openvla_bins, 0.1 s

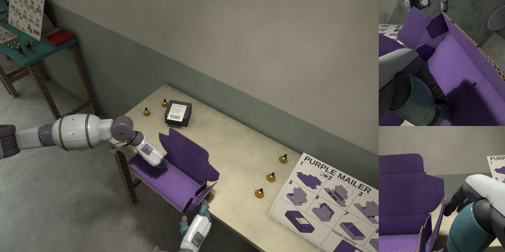R 18 319 961, -8 -19 98, 73 -68 -8, 50, tips 21 11 153, 21 107 154, 9 54 93. L -126 174 1152, 28 44 85, -77 -43 48, 0, tips 21 -46 153, 25 -63 155, 9 -56 79. Base. Camera 1809, 3 -66 -75

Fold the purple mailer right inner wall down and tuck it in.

128 128 128 128 128 128 105 128 128 128 128 128 128 128 128 128 128 128 128 128 128 128 0 128 128 128 128 128 128 128 128 128 128 128 128
